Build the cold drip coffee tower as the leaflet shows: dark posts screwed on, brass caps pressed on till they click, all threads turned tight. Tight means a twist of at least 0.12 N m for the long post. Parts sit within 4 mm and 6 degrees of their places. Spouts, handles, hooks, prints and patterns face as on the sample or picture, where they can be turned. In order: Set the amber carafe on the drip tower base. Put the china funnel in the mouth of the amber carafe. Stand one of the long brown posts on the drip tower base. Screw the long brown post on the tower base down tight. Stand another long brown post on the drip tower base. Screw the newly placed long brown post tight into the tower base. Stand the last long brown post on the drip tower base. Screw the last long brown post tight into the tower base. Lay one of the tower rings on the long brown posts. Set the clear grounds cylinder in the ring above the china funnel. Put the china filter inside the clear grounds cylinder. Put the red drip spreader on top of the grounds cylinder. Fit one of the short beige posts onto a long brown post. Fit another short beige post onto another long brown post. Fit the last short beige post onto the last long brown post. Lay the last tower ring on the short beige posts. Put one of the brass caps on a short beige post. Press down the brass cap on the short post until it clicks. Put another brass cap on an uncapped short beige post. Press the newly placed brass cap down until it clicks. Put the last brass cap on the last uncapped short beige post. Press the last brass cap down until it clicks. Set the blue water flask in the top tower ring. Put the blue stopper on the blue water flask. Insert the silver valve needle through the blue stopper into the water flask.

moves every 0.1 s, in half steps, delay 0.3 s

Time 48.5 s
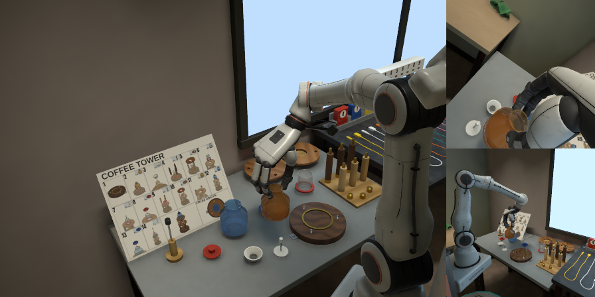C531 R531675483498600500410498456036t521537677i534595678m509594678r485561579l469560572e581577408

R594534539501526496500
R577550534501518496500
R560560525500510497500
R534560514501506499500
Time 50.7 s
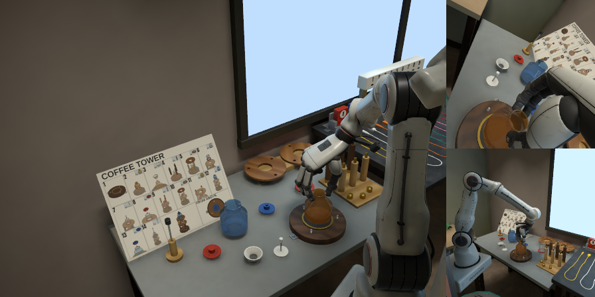C531 R566696499500600498401500486036t521537677i534595678m509594678r485561579l469560572e587579421

hold
hold
R499500499
R499502499
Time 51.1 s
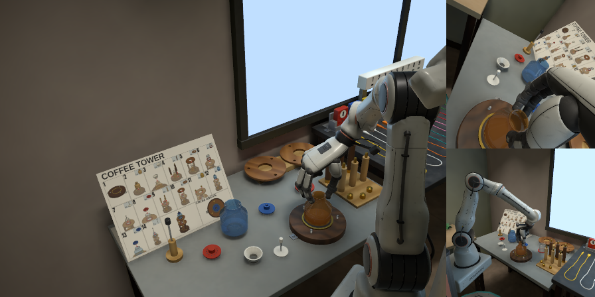C531 R566698499499600498401499486036t521537677i534595678m509594678r485561579l469560572e587580423

R500506500
R501506499
R501508499
R499506499
R499506499
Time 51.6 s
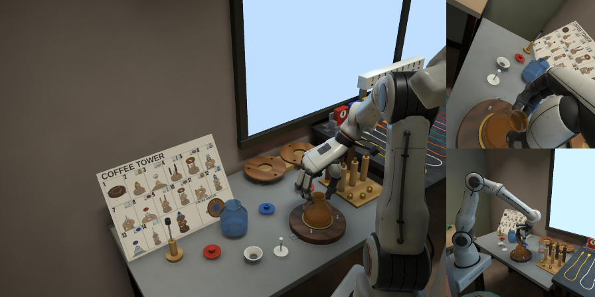C531 R566699499499600498401499486036t521537677i534595678m509594678r485561579l469560572e587580423

R501498499
hold
R499498499
hold
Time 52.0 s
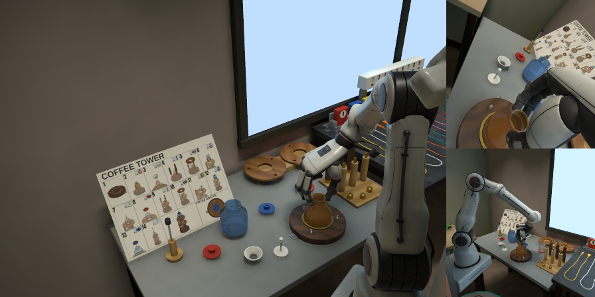C531 R566700499499600498401499486036t522537677i534595678m509594678r485561579l469560572e588580424

hold
hold
R500500500t500509498i499496499m500495498
Rt500502500i500499500m500499500
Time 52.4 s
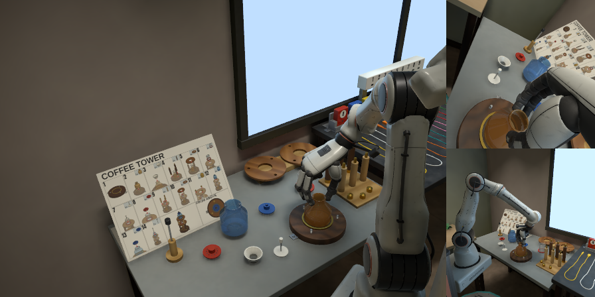C531 R566700499499600498401499486037t522537677i534595678m509594678r485561579l469560572e588580424

Rt500499500i500501500m500501500
Rt500499500i500501500m500501500
Rt500498500i500502500m500502500
Rt500498500i500503500m500502500
Rt500494500i500507500m500508500r500499502l500499502
Rt500493500i500508500m500509500r501495505l500499505
Rr500499507l500498506
Ri500502500r500499505l502496505
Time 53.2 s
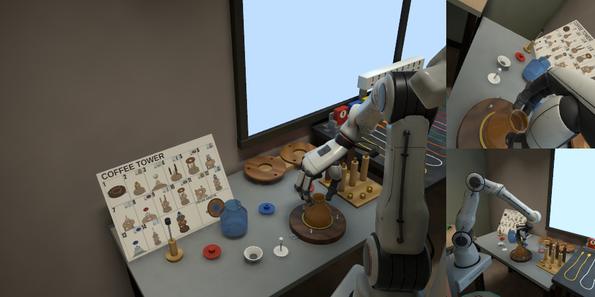C531 R566700499499600498401499486043t521534677i534599678m509597678r485561579l469559572e588580424

Rr500500503l502497505
Rr500500503l501499505
Rr500500503
Rr500500503
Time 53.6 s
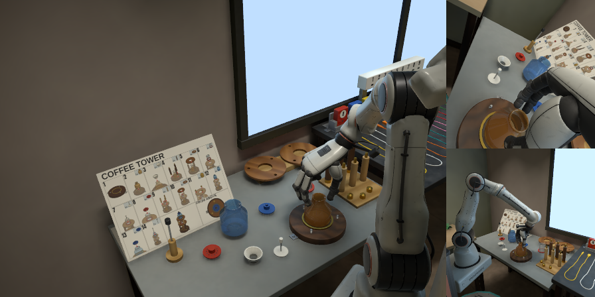C531 R566700499499600498401499486057t521527677i534606678m509606678r486558587l469556579e588580424

Rr500500503l501500502
Rr500500503
hold
R500490497t500497500i500503500m500503500r500499502
R500468497t500492500i500508500m500508500
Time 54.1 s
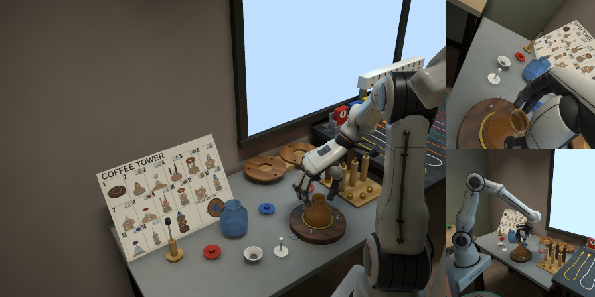C531 R566700499499600498401499486057t521527677i534606678m509606678r486558591l470555584e588580424

R493446496500498500500t500493500i500507500
R474432486499496499500
R452434469499492499500
R431452456501488499500
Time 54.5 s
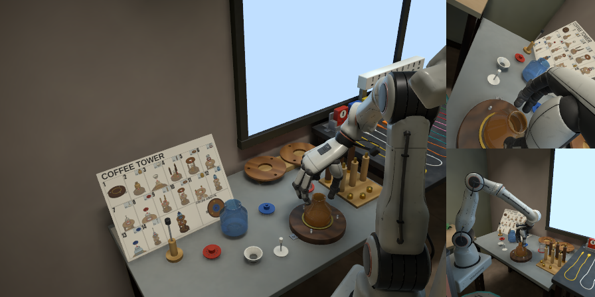C531 R566697499499600498401499486064t521524677i534609678m509609678r486557594l470555585e587580422

R415472447500486500500
R411494445500486500500
R409510444499484501500
R412520444500484503500
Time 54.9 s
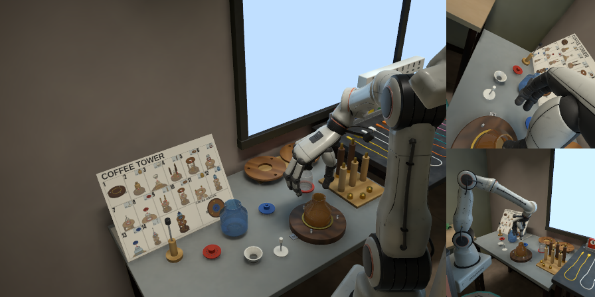C531 R556684493500600499402500480072t521520677i534613678m509614678r486557594l470555585e584577412

R411530442500484503500
R415538444500486503500
R418546447500486503500
R422554451501484504500
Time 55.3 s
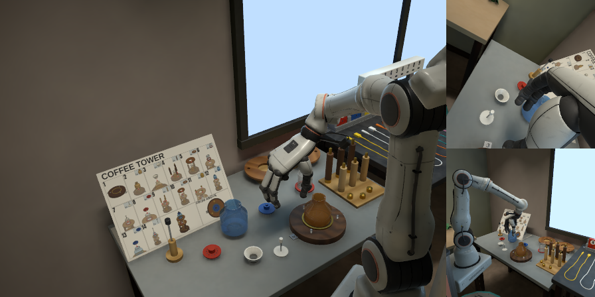C531 R536685481501600499405501469072t521520677i534613678m509614678r486557594l470555585e582576405

R429564455501486504500
R446572463500488503500
R465572473500492503500
R482566487
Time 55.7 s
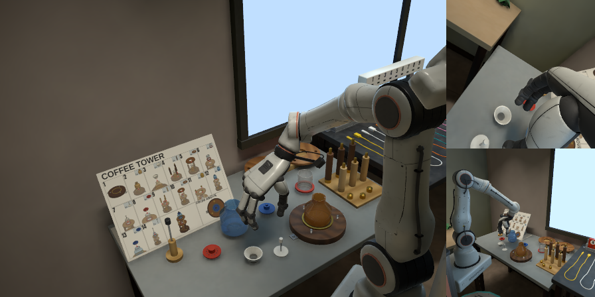C531 R518695469502600500409502458072t521520677i534613678m509614678r486557594l470555585e579577407

R496550496
R503526500
R503508500
R501500499500500503500
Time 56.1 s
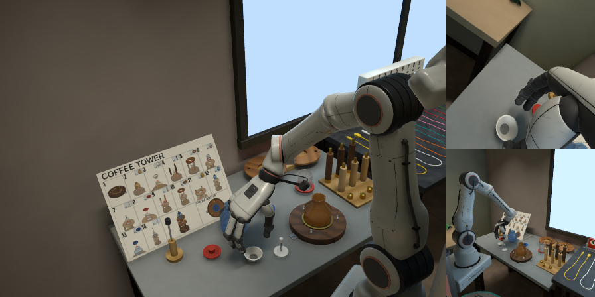C531 R509710464502600500412502452073t521520677i534613678m509614678r486557594l470555585e573579415

hold
hold
R501516501
R501534501501500501500
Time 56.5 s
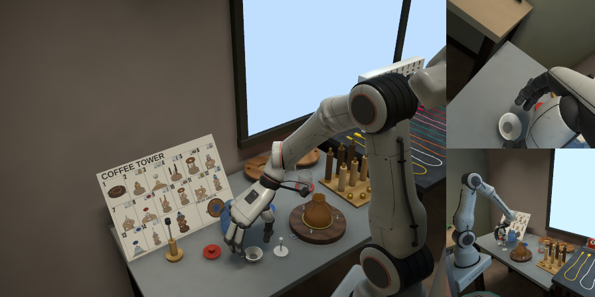C531 R509713463501600500412500452073t521520677i534613678m509614678r486557594l470555585e572579418

R501540501
R500532500
R500518500
hold
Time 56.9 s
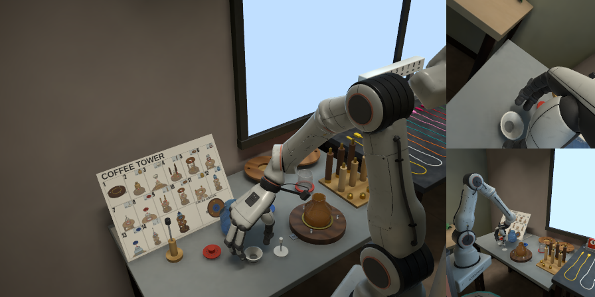C531 R509717464500600500412500452073t521520677i534613678m509614678r486557594l470555585e571580420

hold
hold
R503498500t500505500i500497500m500496500
Rt500507500i500495500m500494500
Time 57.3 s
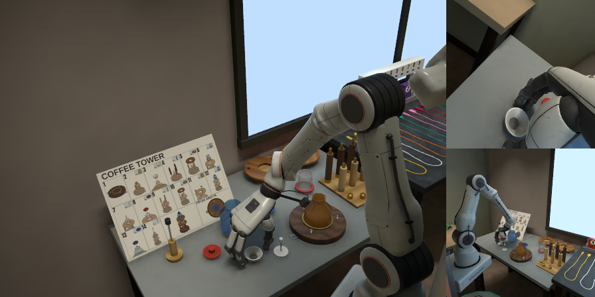C531 R509722464500600500412500452073t521520677i534613678m509614678r486557594l470555585e569581423

Ri500495500m500494500
R501498499t500504500i500494500m500494500
Rt500504500i500494500m500494500
Ri500494500m500494500
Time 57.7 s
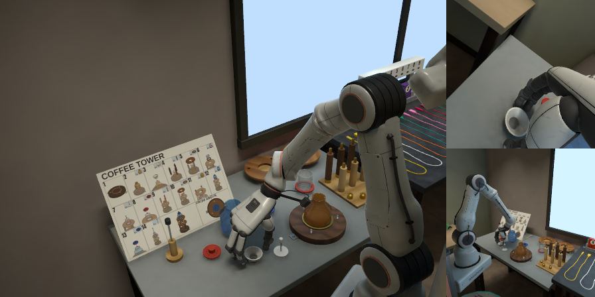C531 R509721464500600500412500452065t521524677i534610678m509610678r486557594l470555585e569581423

Rt500504500i500494500m500494500
Rt500499500i500494500m500499500
Rt500503499i500499499m500498499
Rt500509498i499498499m500497498r500500497l500501497
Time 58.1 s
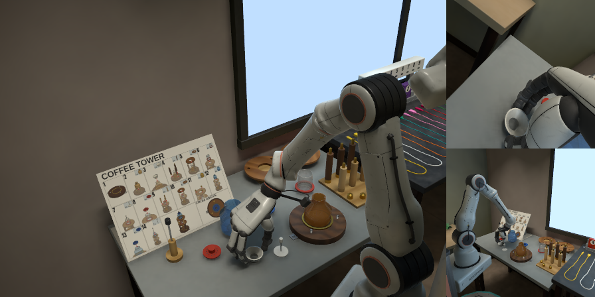C531 R509721464500600500412500452053t521528677i534603678m509603678r486557594l470555585e569581423

Rt501514498i499496499m500494498r500500496l501500496
Rt501513498i499494499r500500496l501500496
Rt501513498m500493498r500500496l501501496
Rr500500496l501501496
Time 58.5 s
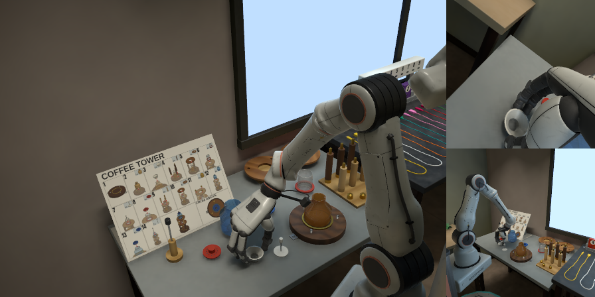C531 R509721464500600500412500452051t521529676i534601678m509601678r486557593l470556584e569581423

R501496499r500500496
R503476500r500501496l500501497
R504450501500502500500r499501496l500500497
R513430507500504500500r499501496l500501497
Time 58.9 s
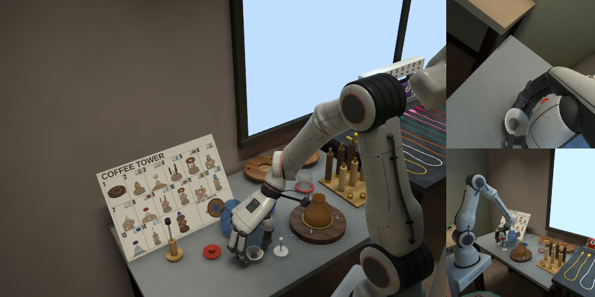C531 R509721464500600500412500452050t522530676i534601678m509601678r486557587l470557579e569581423

R526420514500506500500
R540416525499508499500r500502498l500501498
R552420532499512499500
R561426538499514499500r500502498l500501498
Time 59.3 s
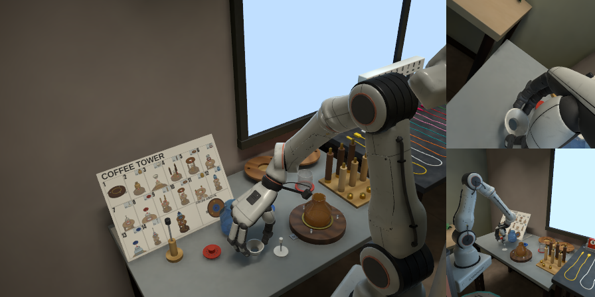C531 R510712464500600501411500454050t522530676i534601678m509601678r486557583l470557575e573579416

R567430538499514499500
R569436541499514499500m500494499r499502499
R572438544499514496500
R574442548499512496500
